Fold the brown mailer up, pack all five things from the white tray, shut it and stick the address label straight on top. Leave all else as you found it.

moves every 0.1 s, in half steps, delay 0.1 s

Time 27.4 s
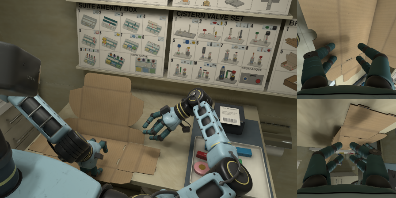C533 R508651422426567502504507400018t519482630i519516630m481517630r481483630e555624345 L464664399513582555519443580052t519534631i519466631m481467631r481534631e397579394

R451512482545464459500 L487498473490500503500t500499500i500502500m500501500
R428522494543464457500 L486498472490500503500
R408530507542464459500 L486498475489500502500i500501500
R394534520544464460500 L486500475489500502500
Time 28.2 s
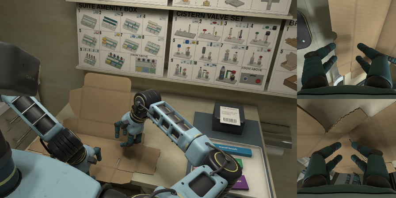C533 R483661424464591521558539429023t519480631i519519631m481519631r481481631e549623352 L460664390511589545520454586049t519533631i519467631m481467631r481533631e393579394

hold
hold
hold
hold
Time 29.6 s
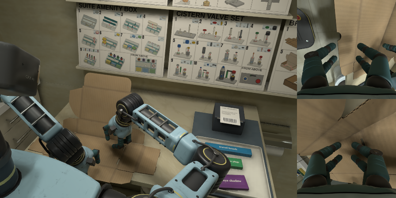C533 R476665426470591528566541437023t519480631i519519631m481519631r481481631e545623355 L459666388510590542521457588049t519533631i519467631m481467631r481533631e393579394

R496530499 L501540516
R497522498 L504522525
Ri500502501m500502501 L505502534
Ri500504502m500504502 L505474534t500494500i500509499m500509499r500491499
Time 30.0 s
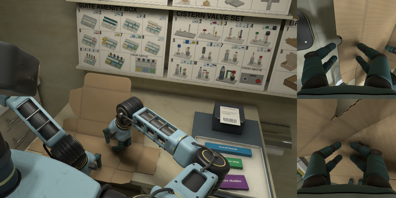C533 R476668426470591528567541438019t519480631i519516629m481516629r481481631e544625355 L460672391510590543521456588049t519533631i519467631m481467631r481533631e395582396

R494512501i500506503m500506503 L504450528501498498500t500495500i500505500m500505500r500495500
Ri500507503m500508503 L504434525504498498500t500495500i500500501m500500499r500495500
Ri500509504m500509504 L506432529510500497500t500494498i500513497m500513497r500489497e483462485
Rm500511504 L509440541517500497500t500484495i500530491m500530491r500475491
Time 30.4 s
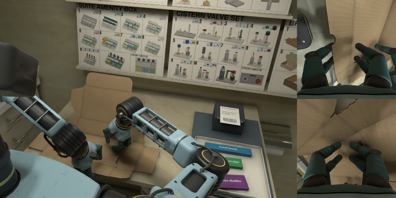C533 R476668426470591528567541438018t519480631i519515629m481513628r481481631e544625355 L460664396510590543520456587045t519527631i519467632m481466631r481527631e391580395

Ri500511504m500513505 L512452551524500495500t500482494i500535487m500536488r500471488
Rm500514505 L514472559530498492500t500480491i500537481m500538481r500470483
Ri500513503m500516505 L514490562531500491500t500488494i500527485m500528485r500482489
Ri500514503m500519506 L513504557527500493500t500499500i500513494m500516493r500490495
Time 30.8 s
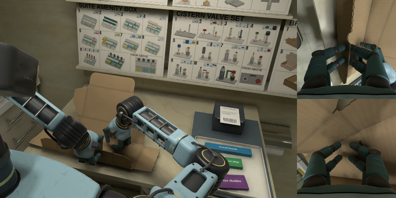C533 R476667426470591528567541438018t519480631i519515630m481512628r481481631e544625355 L462657404512583555519444581002t519509625i519491625m481489625r481506625e390575393

Ri500515503m500521506 L514510549522498494500t500512507i500487508m500490507r500516507
Ri500515504m500524507 L512512538518498496500t500509505i500489506m500493505r500509505
Ri500516504m500524505 L510508524t500503502i500497503m500501502r500501502
Ri500516504m500522504 L503508512t500502501i500495502m500498502r500505502
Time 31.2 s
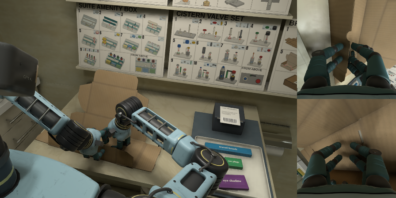C533 R475668426470591528567541438019t519480631i519516630m481515630r481481631e544625355 L464659412515576564517435574018t519518630i519484630m481482630r481515630e392577394

Ri500516504m500523504 Lm500497502
Ri500517504m500523504 Li500496501m500496502r500506501
Rm500524504 Lm500495502r500503500
Ri500518503m500525503 Lr500501500
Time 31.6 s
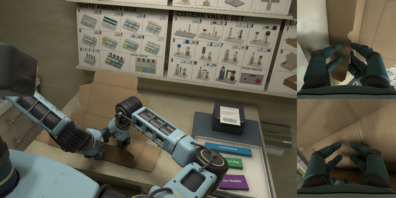C533 R475667426470591529567542438020t519480631i519517630m481516631r481481631e544625355 L464659412515575565517434573023t519520631i519481631m481482630r481520631e393578394

Ri500518503 L500502500t500504500i500496500m500491502r500503500
Ri500519503m500526503 L497492488496500502500m500490502e499488494
Rm500526503 L494484474489500505500t500505500i500494500m500488502r500505500
Ri500519503m500526503 L493480463484500505500t500505500i500494500m500489501r500506500
Ri500520503m500527503 L493484458479498505500i500496500m500492500
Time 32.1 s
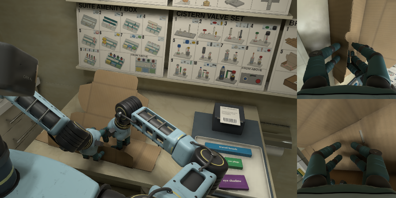C533 R475667426470591529567542438021t519480631i519518631m481517631r481481631e544625355 L463658411515576563518435574031t519524631i519477631m481473632r481523631e393576393

L491492454476500505500i500498500m500497499
Rm500527503 L490498453474500506500t500496500m500505499r500496500
Ri500520503m500528503 L483490458467500508500i500501500
L477476466463500510500t500495500m500506499r500495500
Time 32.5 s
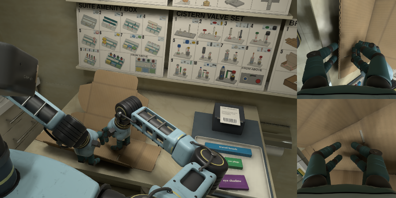C533 R475667426470591529567542438022t519480631i519518631m481518631r481481631e544625355 L461656403512584552519446582038t519526631i519473631m481468632r481526631e390575393

R505510494i500521503 L468460476461504509500t500495500m500506500r500495500
R505502494t500494500i500528502m500535501r500493500 L459454485466514505500t500495500m500506500r500495500
R501488491494506501500t500486500i500538499m500546497r500485500 L444464492481534499500t500495500m500505500r500495500e394504480
R497482490490514503500t500487500i500537497m500545494 L433478493495554489500t500495500m500506500r500495500e366518467
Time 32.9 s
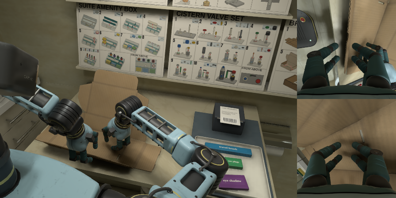C533 R475666426470591528567542438027t519479631i519523631m481522632r481480631e544624355 L456651398509594533524466591030t519520631i519473631m481475631r481520631e380575392

R491486486483530507500i500531496m500537493 L423492494501568486500t500495500m500506500r500495500
R486492482475546511500i500519496r500496500 L420498491501574486500t500495500m500505500r500495500
R482496480468558514500i500509498m500501499 L419500493497576483500t500495500m500506500r500495500
R482498480465562514500i500500499m500477504 L419500493494580481500t500495500m500506500r500495500
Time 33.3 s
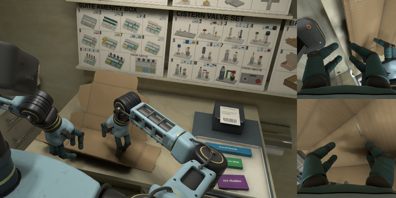C533 R474664424471592525555537425072t519466631i519555630m481564627r481467631e543623356 L444649397526593524552465578024t519513631i519473631m481481631r481514631e355580385

R482500480465564514500i500484502m500472504 L419502496499580474500t500495500m500505500r500495500
R484500481466562513500i500479502m500477503 L419504496508578469500t500495500m500506500r500495500
R487502481465562514500i500481502m500487501 L424512496520570465500t500495500m500506500r500495500
R489502482468560514500 L428524497529564467500m500506500r500495500
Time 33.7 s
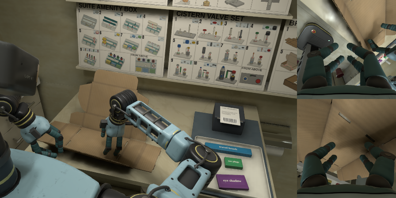C533 R471664421471594516519522404063t519466631i519546630m481540631r481466631e540624358 L430649396547588505577456547018t519507631i519473631m481488631r481509631e333595367

R490508483471556513500 L434544502535560469500m500506500
R493514485475548511500 L441562507535558469500t500496499i500506499m500505498r500495498
R495526489483532507500 L446574510532560469500t500488493i500522493m500519489r500481489
R499534494i500499500 L452576512528560471500t500479486i500537483m500533476r500466476
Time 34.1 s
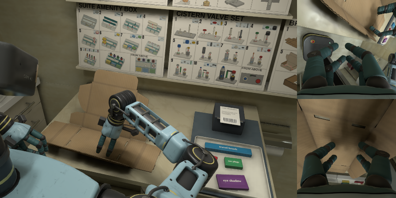C533 R469665418468594509484504401053t519466631i519535631m481535631r481466631e538627358 L419655396565576499576435508013t519503631i519474631m481492632r481506632e324605348

R500526497 L467554508520542480500t500476481i500541474m500541465r500459464
L485528504511522488500t500482486i500532480m500537469r500462468
R501518498 Lt500488492i500523487m500530478r500470477
Lt500495496i500514493m500522485r500478484
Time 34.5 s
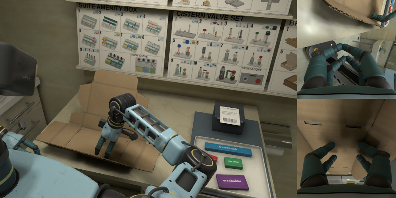C533 R468667418467594508477500403053t518465631i519534630m481535631r481466631e538628358 L412665397574566489564426480000t519495626i519486628m481494630r481504630e324606348

Lt500501500i500505498m500513492r500487492
L501498506500502503500t500506502i500494501m500503497r500497497
L498500540500512503500t500507503i500491502m500500499r500499499
Rt501501501i500499502 L494500580499520502500t500505502r500499499
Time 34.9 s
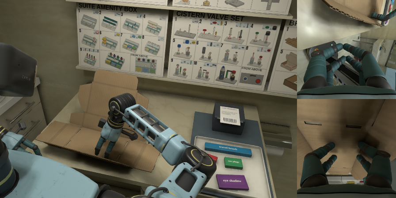C533 R468667418468594508477500403053t518465631i519534630m481535631r481466631e537628358 L412665398574566489563426478000t519500628i519484629m481493630r481505630e324606348

L496492601500518500500t500492495i500513495m500517490r500483489
Ri500500502 L503484601t500503502i500500502m500498501r500503501
L521480587t500504503i500499502
R501518498500500503500 L539478575i500498503m500496502r500504502
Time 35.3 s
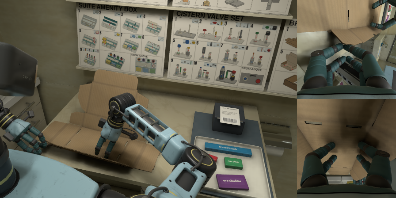C533 R468667418468594508477500403052t518466631i519535631m481535631r481466631e537628358 L411664414572566481561426473002t518502629i519484629m481492630r481506630e330602363

R501518498 L561480562i500502501m500499501r500501501
R501518498 L576482548m500501500
L588490529i500504500m500502500r500499500
L588498515i500505500m500498500r500502500
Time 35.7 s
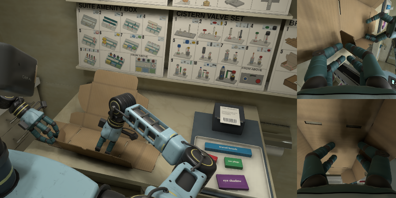C533 R468667418467594508477500403052t519466631i519534631m481535631r481466631e537628358 L421661424572566481561426473004t518505631i519484631m481491631r481508631e338600375

L574508500t500500501r500502500
L557514490t500499500i500505500m500499500
L535514489i500505500m500499500
Ri500499501 L515508493i500505500
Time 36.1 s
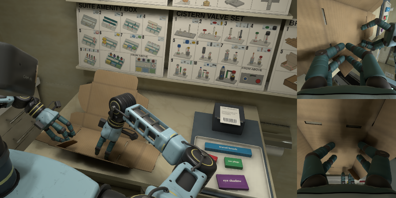C533 R468667418467594508477500403052t519466631i519534631m481535631r481466631e538628358 L433662425572567481561426473000t518505631i519489631m481489631r481508630e345600382

L492496501i500505500
L470488508t500493496i500510495m500509496r500492496
L440486508t500488494i500516491m500516492r500484492
L416490503t500495498i500506497m500505498r500495498
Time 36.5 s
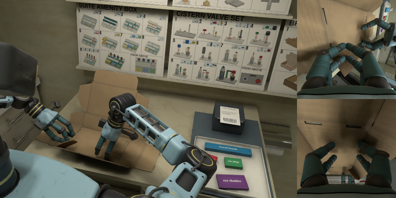C533 R468667418467594508477500403052t519466631i519534631m481535631r481466631e538628358 L431661425572567482561426473000t518504631i519492631m481492630r481506629e344600381

L410500499t500497499i500504498m500501500r500500501
L418508507t500498499i500504498m500500501r500500501
L442512542i500504498m500501500r500499500e509502509
Ri500499501 L467512583e545500547
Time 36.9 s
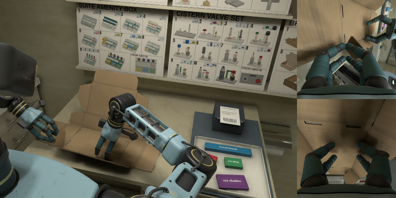C533 R468667418467594508477500403052t519465631i519534631m481535631r481466631e538628358 L416661426573566482561426473000t518504631i519491631m481492630r481506630e338601374

L490510609i500504498r500498499
L503510618t500498499m500502499
L516508621
L527508619503498502500
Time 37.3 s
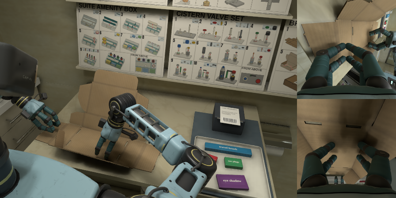C533 R468667418467594508477500403052t519466631i519534631m481535631r481466631e538628358 L413663444573566481561425473000t518504631i519491631m481492630r481506630e348602384

Rt501502500 L538508614514486505500
L543508611525474506500
L543508611536462509500
L538508607539460508500
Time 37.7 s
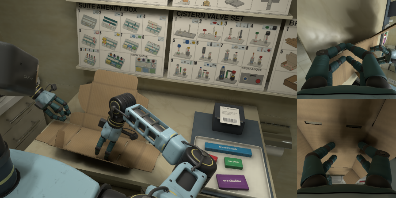C533 R468667418467594508478500403052t519466631i519535631m481535631r481466631e538628358 L419664464572569493565429472000t518504631i519491631m481492630r481506630e367608395

L526504576530470507500t500498499
L515502541
Li500503498
hold
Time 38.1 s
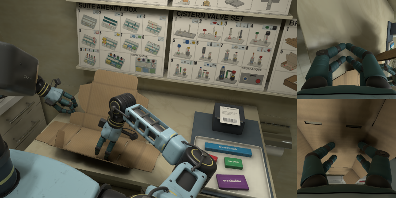C533 R468667418467594508478500403052t519466631i519534631m481535631r481466631e538628358 L423665477569571514571436472000t518504631i519491631m481492630r481506630e372608396

L502500501503498500500
hold
Ri500498501
Li500504499
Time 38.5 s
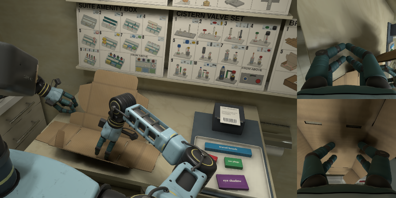C533 R468667418467594508478500403052t519466631i519534631m481535631r481466631e538628358 L423665477569570516571436472000t518504630i519491630m481492630r481506630e371608396

hold
hold
L504500498
hold
L504502498
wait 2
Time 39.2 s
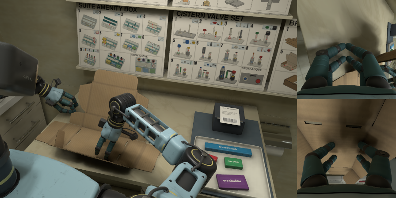C533 R468667418467594508478500403052t519466631i519534631m481535631r481466631e538628358 L424665477569570516571436472000t518504630i519491631m481492630r481506630e371608396

hold
Rt501502501 L516498495497504500500
L531498488494506498500
L542500483492508497500
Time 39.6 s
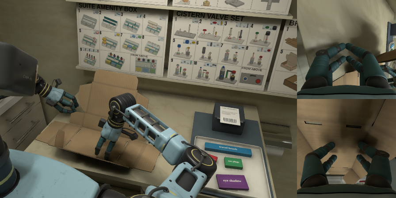C533 R468667418467594508478500403052t519466631i519534631m481535631r481466631e538628358 L425665477570570514571436472000t518504630i519491631m481492630r481506630e371608396

L541500481492508497500
L527496473490510497500
Ri500497501 L510492463487514498500
L488486449481520496500e494490498
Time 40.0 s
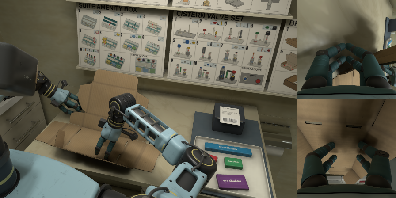C533 R468667418467594508477500403052t519466632i519534631m481535631r481466631e538628358 L431665473571570507568433472000t518504630i519491631m481492630r481506630e375609397

Rt501501500 L475482435476524495500
L484482424475524497500
L500482418478522496500
L526484417
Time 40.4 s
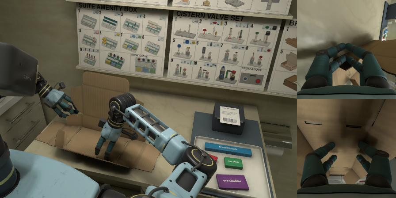C533 R468667418467594508478500403052t519466631i519534631m481535631r481466631e538628358 L428662462573568489563428472000t518504630i519491631m481492630r481506630e371607396

L542486422
Rt501502500 L559496432497504500500t500499499
L567504445t500490495i500516492m500515493r500487494
L563512461t500482489i500528482m500529483r500479486
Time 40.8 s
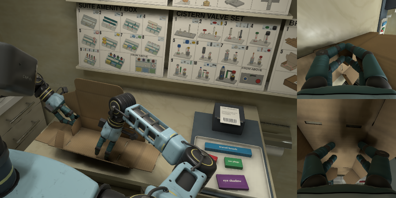C533 R468667418468594507478500403052t519467631i519535631m481535631r481466631e538628358 L434660450572567483562426473000t519502629i519491631m481489631r481501627e362603393

Rt500499500 L556516471t500478484i500539469m500539470r500473477
Rt499497501 L541518481t500478483i500542465m500542466r500472476
Rt499496501i500495501 L527516487t500479485i500542466m500541467r500475479
Rt499495501i500494500 L502506494t499482488i500538472m500538472r500479484
